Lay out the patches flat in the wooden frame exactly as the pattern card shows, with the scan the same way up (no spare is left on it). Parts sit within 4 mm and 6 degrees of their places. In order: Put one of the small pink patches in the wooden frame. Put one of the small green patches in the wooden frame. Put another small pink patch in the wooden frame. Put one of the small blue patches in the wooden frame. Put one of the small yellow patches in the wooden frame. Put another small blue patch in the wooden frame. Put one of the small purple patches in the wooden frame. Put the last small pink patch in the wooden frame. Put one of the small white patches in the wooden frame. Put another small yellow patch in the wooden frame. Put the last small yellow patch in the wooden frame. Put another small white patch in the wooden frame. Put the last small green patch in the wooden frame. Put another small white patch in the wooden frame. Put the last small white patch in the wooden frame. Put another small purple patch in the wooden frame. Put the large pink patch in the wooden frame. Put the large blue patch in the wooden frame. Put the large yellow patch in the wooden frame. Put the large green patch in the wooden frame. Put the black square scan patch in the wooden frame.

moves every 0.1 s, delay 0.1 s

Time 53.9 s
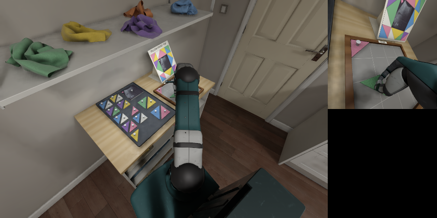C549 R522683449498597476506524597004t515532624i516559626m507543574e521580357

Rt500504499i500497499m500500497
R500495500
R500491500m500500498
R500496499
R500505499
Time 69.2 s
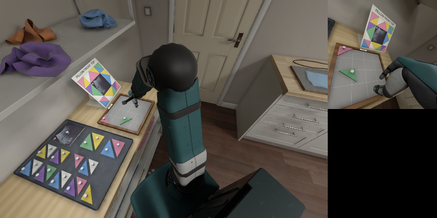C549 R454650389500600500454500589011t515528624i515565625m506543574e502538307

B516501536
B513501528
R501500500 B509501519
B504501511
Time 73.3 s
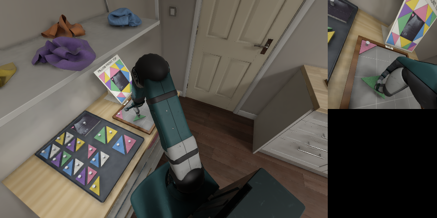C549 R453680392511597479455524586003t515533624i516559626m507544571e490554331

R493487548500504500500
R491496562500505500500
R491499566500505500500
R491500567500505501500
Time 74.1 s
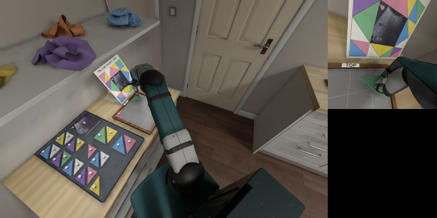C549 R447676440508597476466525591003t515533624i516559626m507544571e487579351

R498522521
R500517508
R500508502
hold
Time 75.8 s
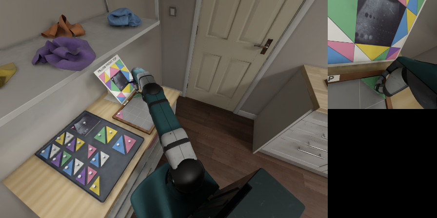C549 R445683451504597477470524593004t515532624i516558625m507543571e486601358

Rt500501500
Ri500499500
Rt500499500i500501500
Rt500497500i500503500
Ri499504500
Rt500497500
Rt500501500i499504500m500500501
Rt500501500i500503500m500500502
R500498500t501500500i500503500
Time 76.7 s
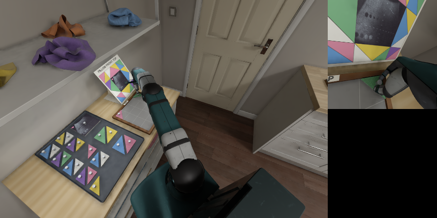C549 R445683451504597477470524593009t515529624i515562625m507543571e486601358

R500490500t500499500i500503500
R499480498
R494469488i500501500m500500501
R489466475499500501500
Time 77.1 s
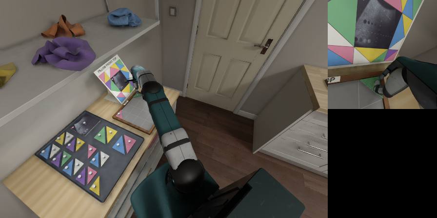C549 R445678450504597477470523593010t515529624i515565625m507544573e486598358

R482475459499501502500
R477489447499501503500
R474498441499500504500
R473500440499499504500
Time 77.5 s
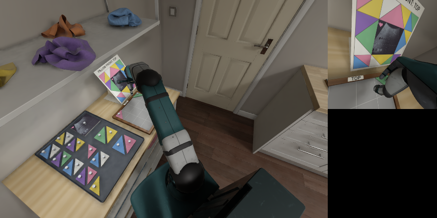C549 R436669433500597476470523593011t515529624i515565625m507544574e484578349

R473500439499499503500
R472500439498499503500
R472500439498499504500
R472500440498498504500
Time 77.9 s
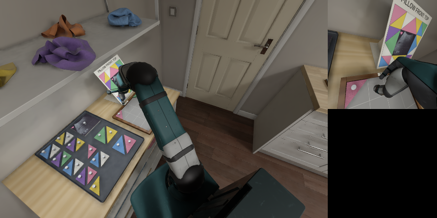C549 R425669408495597475467522592011t515529624i515565625m507544574e481563336

R472500440498497503500
R471500440498497503500
R471500439498497504500
R471500439498496504500
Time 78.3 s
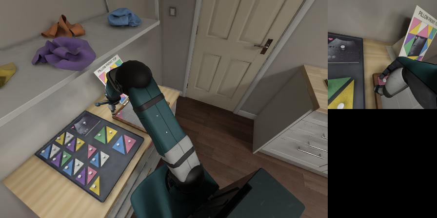C549 R414669383491596473463522590011t515529624i515565625m507544574e478556325

R472500439497496503500
R472501439497496503500
R471500438497495503500
R471501439497495503500
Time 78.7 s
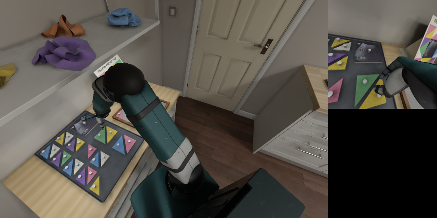C549 R402669359488594469456523587011t515529624i515565625m507544574e474552314

R472506442497495503500
R475513447497495503500
R482521462
R490525478499498501500
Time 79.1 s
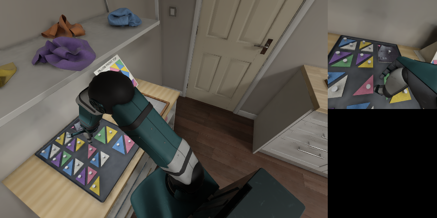C549 R391673336487593465449524583011t515529624i515565625m507544574e469551306

R495519490
R498510496
hold
R500501499
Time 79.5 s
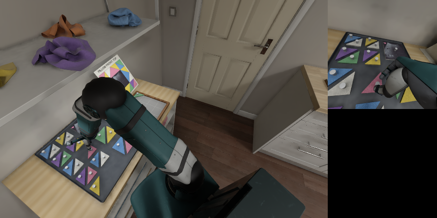C549 R390680333487592464448524582011t515529624i515565625m507544574e464555306

hold
hold
hold
R501506500
R501511500
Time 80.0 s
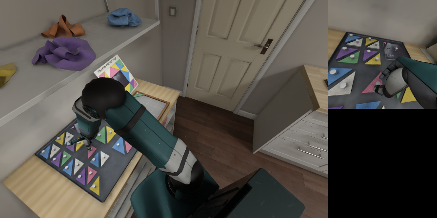C549 R390680333486592464448524582011t515529624i515565625m507544574e463556306

R500513501
R500511501t500505500i500495500
R500507500
R500503500i500495500
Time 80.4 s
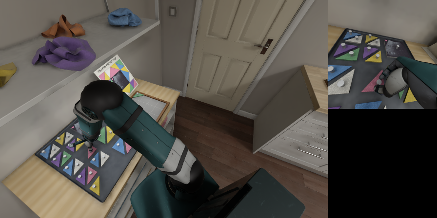C549 R390685333487592464448524582008t515530624i515564626m507544574e461558307

R500501500t500504500i501494500
Rt500504500i501495500
Rt500501499i500498499
R500501500t500502499i500498499m500500499
Rm500500498
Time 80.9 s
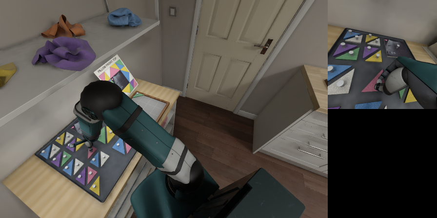C549 R390685333487592464448524582003t515533625i516559626m507544574e461559307

Rm500500497
R500498500
R501488501
R504477503
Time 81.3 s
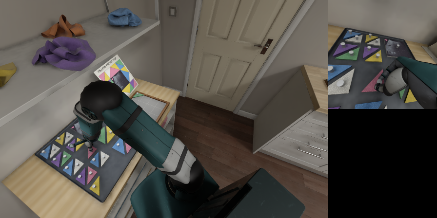C549 R390685333487592464448524582003t515533624i516559626m507544571e461559307

R514467512502500499500
R525465521503499498500
R537475532505499497500
R545489539506498495500
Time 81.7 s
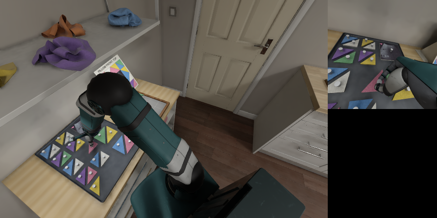C549 R395674337488593466448523582003t515533624i516559626m507544571e469551306

R549497544506498494500
R551499545506499494500
R551499545506499494500
R552500545505499494500
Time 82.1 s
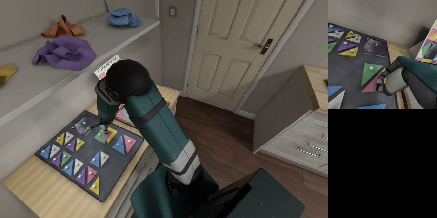C549 R415670354495596474448519583003t515533624i516559626m507544571e480547310

R552501546505500494500
R552501546505500494500
R552500547505499493500
R552500547504499493500
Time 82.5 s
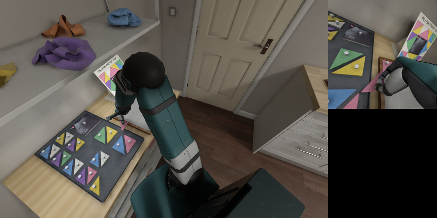C549 R436671372503598481449518584003t515533624i516559626m507544571e487546316

R553500547504499493500
R553500546504499493500
R553501546503498492500
R553501546503498492500
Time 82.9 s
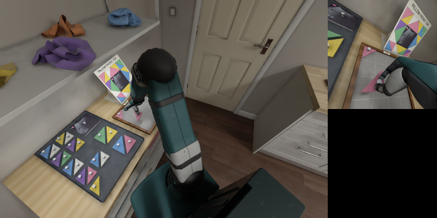C549 R457670390513598486449518584003t515533624i516559626m507544571e494547323

R553501547503497492500
R553501546502497492500
R551503545502497493500
R548507542502497493500
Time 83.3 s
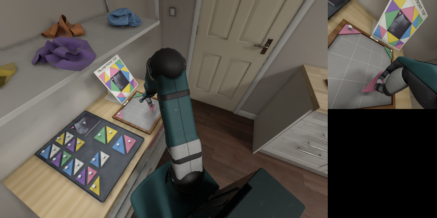C549 R478671408524597490448521583003t515533624i516559626m507544571e501551332

R536519530501497495500
R522528518501498497500
R513527510
R509518506501501499500
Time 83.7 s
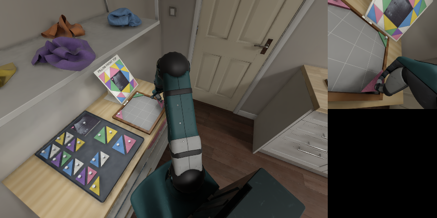C549 R493678421531595492447524581003t515533624i516559626m507544571e506559341

R506510503
R503505502
R501502501
hold
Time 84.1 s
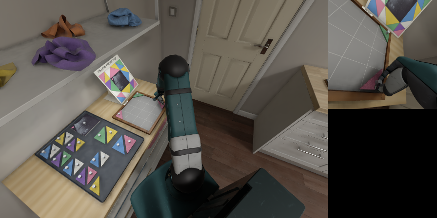C549 R495683423531595492448524582003t515533624i516559626m507544571e506562345

hold
R501501501500502500500
R502501501499503501500
R503500501499504501500
R504500502499504501500
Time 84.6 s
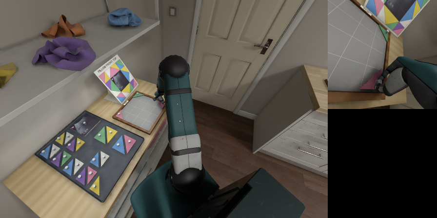C549 R496683423530595491449524583003t515533624i516559626m507544571e507562345

R505500502499504501500
R505501502500503501500
R504501501
R502501501500501500500t501502499
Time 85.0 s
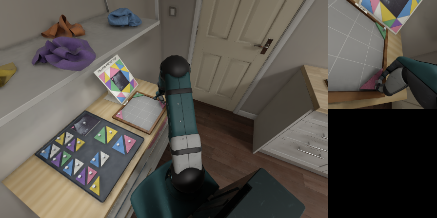C549 R497683424528595489453524585003t515533624i516559626m507544571e508563345

hold
R501500500
hold
hold
hold
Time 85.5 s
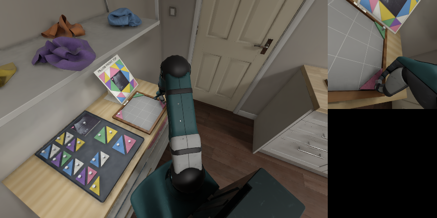C549 R498683424528595488454524585003t516533624i516559626m507544571e508563345

R501501500500499499500
R501501500500497499500
R501500500501497499500
R501500499501497499500
hold
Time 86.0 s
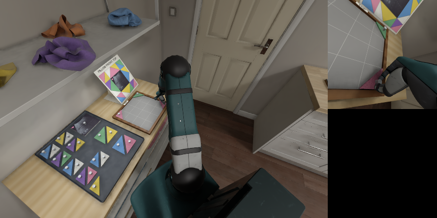C549 R498683424529595490452524584003t516533624i516559626m507544571e508563345

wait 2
Rt500501500i500499500
Rt500501500i500500501
Rt500498500i500502500
Rt500497500i500503500
hold
Rt500499500
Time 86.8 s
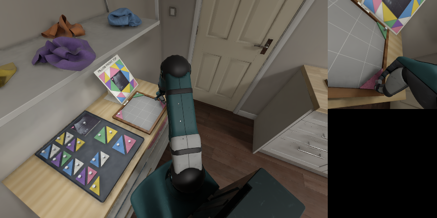C549 R498683424530595490451524584005t515531624i516560626m507544571e508563345

Rt500501500i499502500
Ri499503500
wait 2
R500495500t500499500i499503500
R500485500i500503500
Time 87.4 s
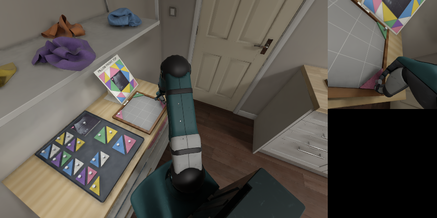C549 R498683424530595490451524584007t516531624i515563625m507544571e508563345

R495473495500498500500i500503500m500500501
R485465486500496500500t500499500m500500502
R471470474500494500500t500499500i500501500
R459484463499492500500t500498500m500500502
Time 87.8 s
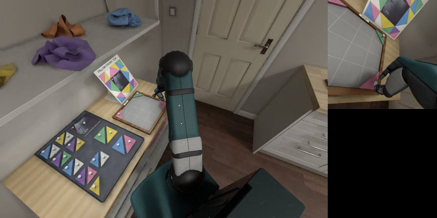C549 R494671420531595492448524582010t515530624i515566626m507544572e507556339

R452496456499490500500i500499500
R449500454499488501500
R448500453499488501500m499500501
R447500453499487501500
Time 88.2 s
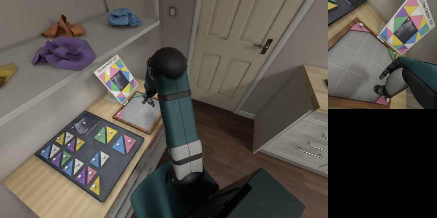C549 R475669403531595496436524573011t515528624i515565626m507543573e501549329

R447501453499487501500
R447501453499486501500
R447500453499486500500
R446500452499485500500
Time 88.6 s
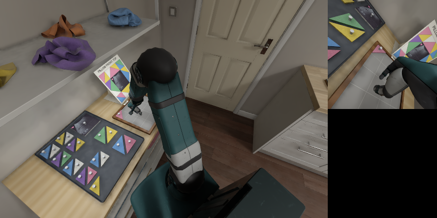C549 R454669384531595502423524559011t515528624i515565626m506543574e494546320

R446501451499485501500
R446500452499485501500
R446500452499486501500
R446500451499486501500
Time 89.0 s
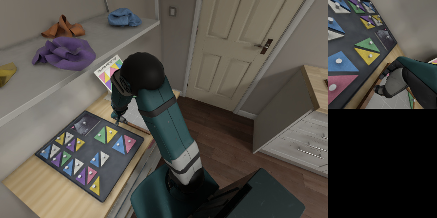C549 R433669366530595507412524540011t515528624i515565626m506543574e486545313

R446500450499486501500
R447501450499486500500
R447501451499486500500
R447501451499486500500
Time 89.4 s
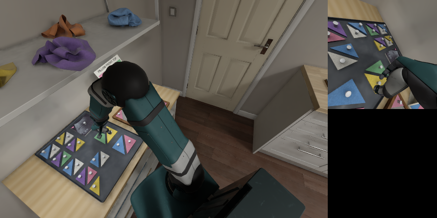C549 R412669347527595512405525521011t515528624i515565626m506543574e477546307

R447500450499487501500
R447500450499488501500
R448500450499489501500
R448501451499489500500
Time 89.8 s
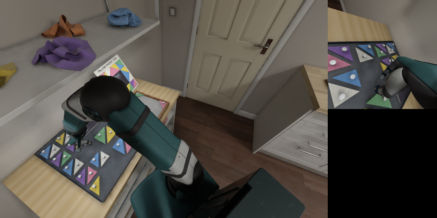C549 R390669329525596516403525503011t515528624i515565626m506543574e467551301

R449504452499490500500
R452510454499491501500
R462517463500493501500
R476525476500496501500
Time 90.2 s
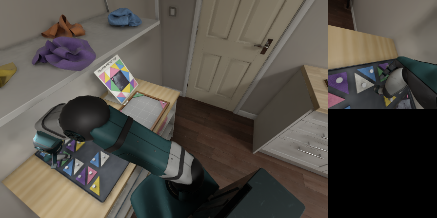C549 R371672311523596518404525489011t515528624i515565626m506543574e456559294

R487524488500498501500
R495515495
R499506497
R500503498
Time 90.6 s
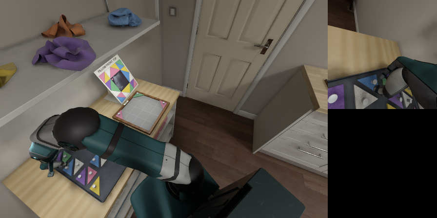C549 R366679306522596519404525487011t515528624i515565626m506543574e449566292

hold
hold
hold
R501505500
R500510501
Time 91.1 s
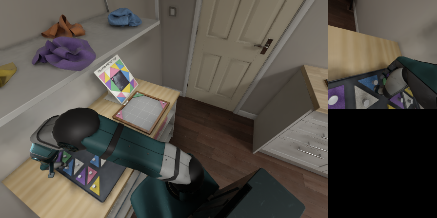C549 R365680306521596519404524487011t515528624i515565626m506543574e449566292

R500512501
R500511500t500504501i500495500
R500508500
R500504500t500504500i500494500
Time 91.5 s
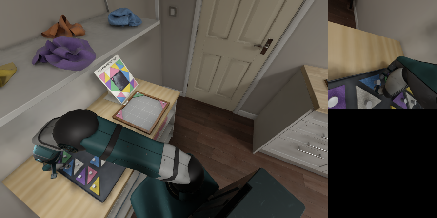C549 R366684306522596519404524487010t515529624i515565626m506543574e447569292

Rt500506500i501494500
Rt500506500i501494500
Rt500501499i501498499
Rt500502498i500497498m500500499
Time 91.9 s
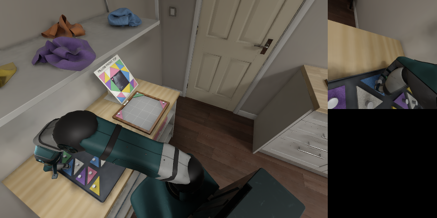C549 R365685306521596519404524487003t515533625i516559626m506543574e447569293

Rm500500498
Rt500503499m500500497
R500498500
R501488501
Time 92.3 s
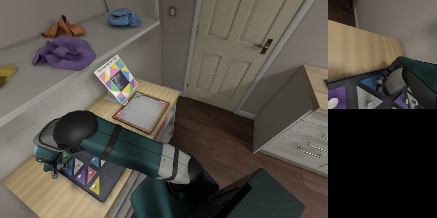C549 R365685306521596519404524487004t515532624i516558625m506544573e447569293

R504476503501498499500
R515467509503493496500
R528466517505487491500
R542477526507480487500
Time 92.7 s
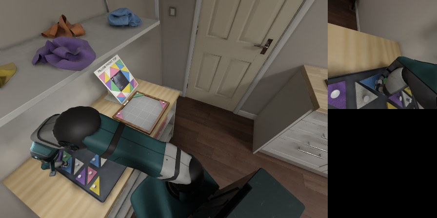C549 R368677308523595522405527483003t515532624i516558625m506544571e451564293

R551490533508475485500
R556498536506473484500
R556500537504473484500
R557501537502474484500
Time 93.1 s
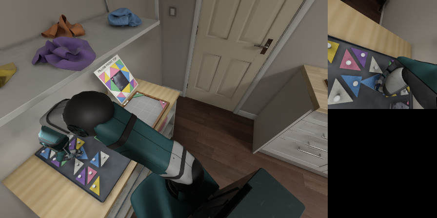C549 R388671320530587540422546458003t515532624i516558625m506544571e459556296

R558501538500474484500
R558501538497475485500
R558501538495476486500
R558500539493478487500
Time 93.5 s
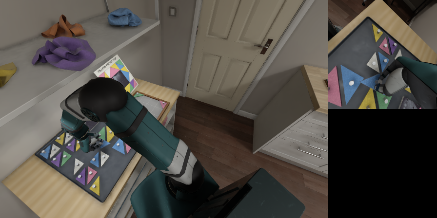C549 R412671335530580551453560435003t515532624i516558625m506544571e466552303

R557500538491479489500
R557499538489480490500
R557499537487481492500
R556499537485483494500
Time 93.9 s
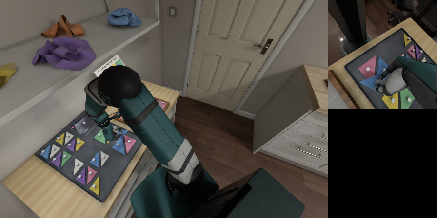C549 R436671351527582550486555418003t515532624i516558625m506544571e474551312

R555500536483485496500
R553503536483487498500
R547508532484489501500
R532518521488492501500t501503500i500498500m500500499
